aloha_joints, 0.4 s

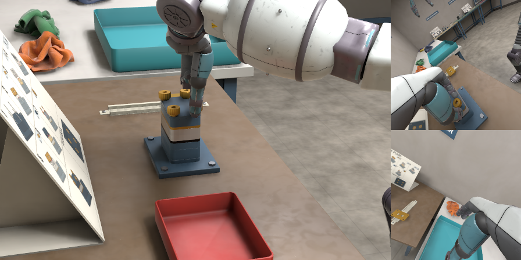R joints 29 106 -4 127 85 -58 42, 545 -429 445, 0 0 -100, 100 0 0, 119, tips 21 -14 152, 30 130 154, 6 130 155. L joints 62 43 -45 90 91 -82 -62, 681 198 134, 1 0 -100, 9 100 0, 16, tips 21 -33 153, 23 -83 155, 9 -55 91. Torso joints 524. Camera 837 1342 585, -12 -91 -40, -99 13 1
[1.088, 0.742, -0.781, 1.574, 1.585, -1.437, -1.089, 0.13, 0.021, -0.033, 0.153, 0.023, -0.083, 0.155, 0.009, -0.055, 0.091, 0.510, 1.857, -0.065, 2.218, 1.477, -1.014, 0.728, 1.00, 0.021, -0.014, 0.152, 0.030, 0.130, 0.154, 0.006, 0.130, 0.155, 0.524]

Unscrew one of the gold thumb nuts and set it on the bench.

[1.264, 0.620, -0.955, 1.356, 1.696, -1.818, -1.717, 0.07, 0.021, -0.037, 0.153, 0.023, -0.077, 0.155, 0.009, -0.054, 0.092, 0.512, 1.856, -0.070, 2.220, 1.476, -1.013, 0.729, 1.00, 0.021, -0.014, 0.152, 0.030, 0.130, 0.154, 0.006, 0.130, 0.155, 0.524]
